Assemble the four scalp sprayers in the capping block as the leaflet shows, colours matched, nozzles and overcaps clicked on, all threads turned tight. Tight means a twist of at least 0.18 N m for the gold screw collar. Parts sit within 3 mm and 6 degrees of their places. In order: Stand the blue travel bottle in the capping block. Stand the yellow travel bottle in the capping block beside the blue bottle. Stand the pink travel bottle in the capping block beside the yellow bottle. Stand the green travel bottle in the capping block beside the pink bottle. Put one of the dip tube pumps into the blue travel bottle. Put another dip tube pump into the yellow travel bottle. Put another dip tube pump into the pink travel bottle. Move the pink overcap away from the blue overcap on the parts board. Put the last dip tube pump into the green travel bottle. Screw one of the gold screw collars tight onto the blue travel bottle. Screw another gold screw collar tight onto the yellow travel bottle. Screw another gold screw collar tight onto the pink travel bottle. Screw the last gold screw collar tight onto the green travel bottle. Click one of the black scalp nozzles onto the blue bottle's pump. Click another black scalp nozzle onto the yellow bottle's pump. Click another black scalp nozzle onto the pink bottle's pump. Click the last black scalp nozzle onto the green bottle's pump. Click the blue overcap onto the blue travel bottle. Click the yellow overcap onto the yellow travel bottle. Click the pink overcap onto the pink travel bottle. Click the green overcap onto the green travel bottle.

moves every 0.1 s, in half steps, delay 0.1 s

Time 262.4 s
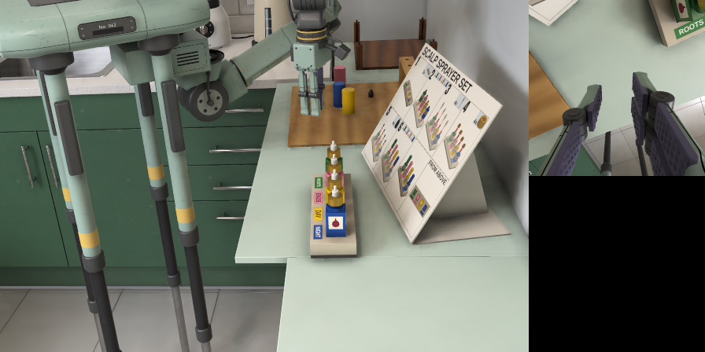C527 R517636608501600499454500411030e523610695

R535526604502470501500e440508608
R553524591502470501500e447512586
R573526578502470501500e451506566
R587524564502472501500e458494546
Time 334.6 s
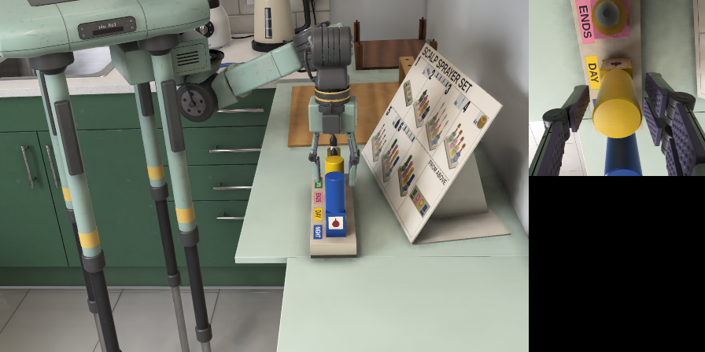C527 R523644535500600500599500484054e521606622

R501424524e484464510
R505426545e495466532
R510448574e512472566
R511476596e525484594
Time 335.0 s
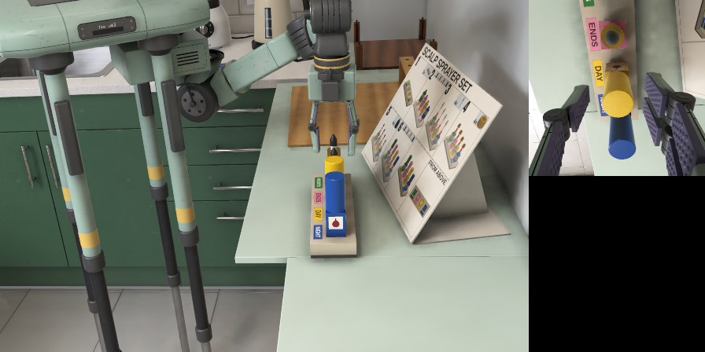C527 R523630544500600500599500483054e520599629

R513498610e530494610
R513510612e527500614
R511514611e521508611
R512514614e513510612
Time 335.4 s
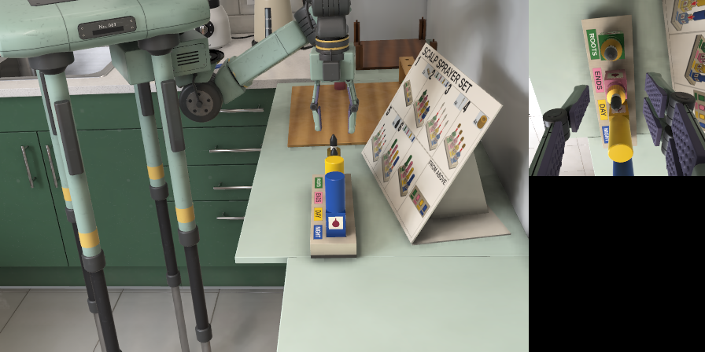C527 R526630567501600499599499484054e525599653

R512514614e507514610
R512514614e501518608
R513514612e495522606
R513514612e489524604
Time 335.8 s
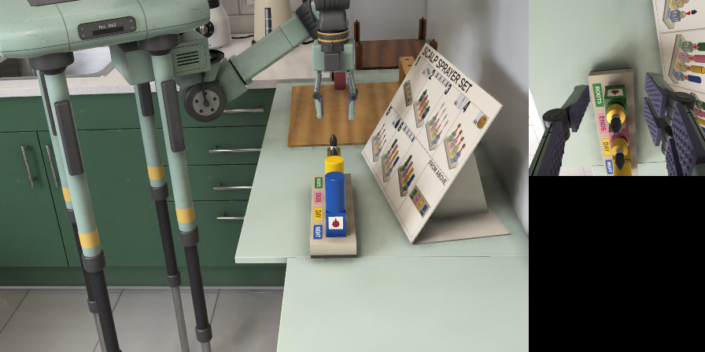C527 R528633591501600499599499484054e525602676

R513514612e485528603
R513514612e480532599
R512516614e474536597
R513516615e455522602
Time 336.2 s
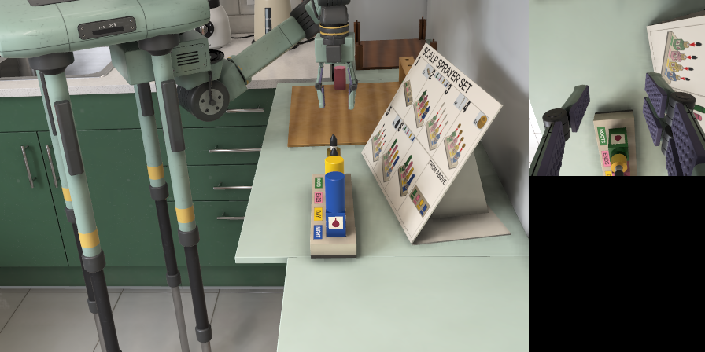C527 R531636614501600499599499484054e521609698

R513514612e442510599
R512512614e429500597
R510512613e425504588
R512514614e417502582
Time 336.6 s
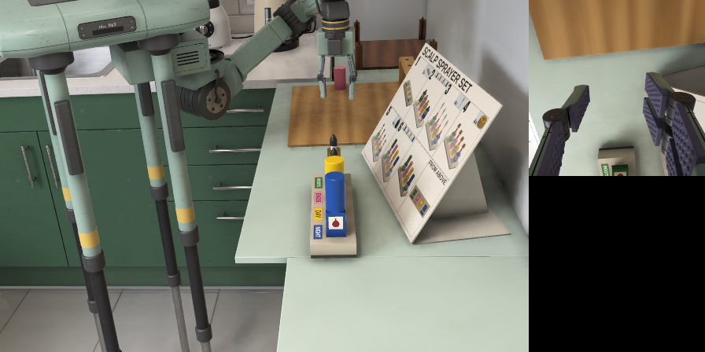C527 R533639638500600500599499484054e507610718

R511514611e417506572
R513514612e412502566
R513514612e416506558
R512512614e414500547
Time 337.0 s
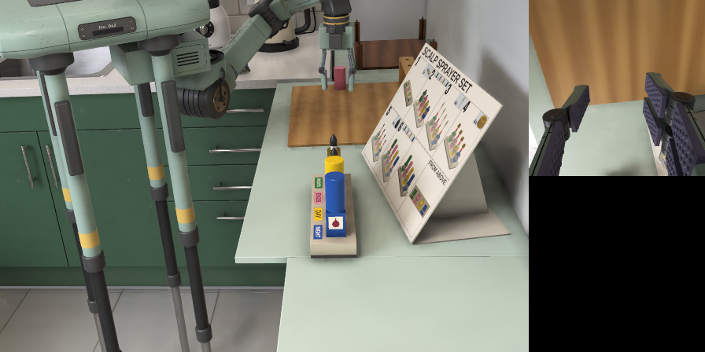C527 R536641661500600499599500483054e489612732

R511512611e418500539
R511512611e428508533
R513512612e428502527
R513514615e436508523
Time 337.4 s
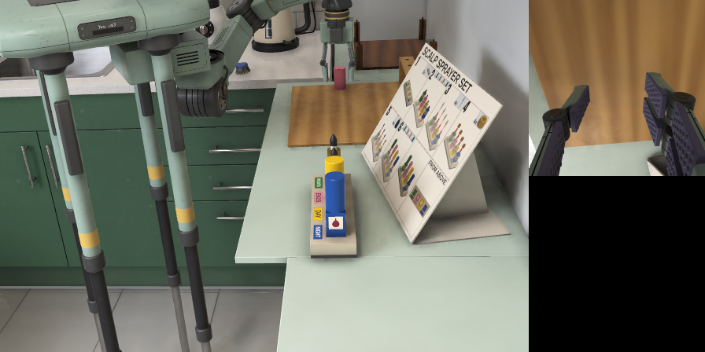C527 R538644685500600499599500483054e473613740

R513512610e451510517
R513514610e449498510
R513512610e455498508
R512512614e467510510
